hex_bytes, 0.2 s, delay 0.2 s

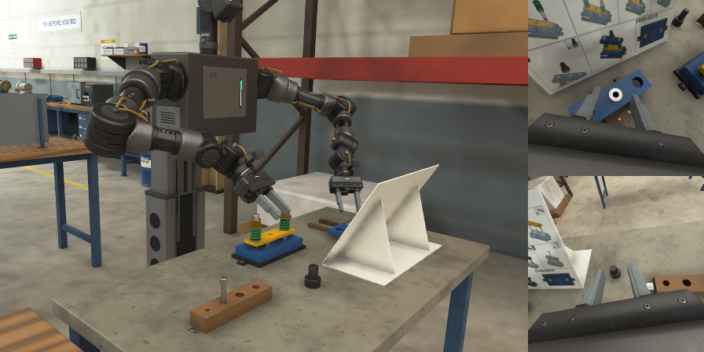R 54 321 1098, 70 57 -42, -51 0 -86, 40. L 313 420 1507, 8 71 -70, -99 0 -12, 52. Camera 506, 1 21 98, 100 -4 0

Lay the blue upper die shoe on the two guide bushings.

9019588F6734808892A2D7FF80080B800800800872
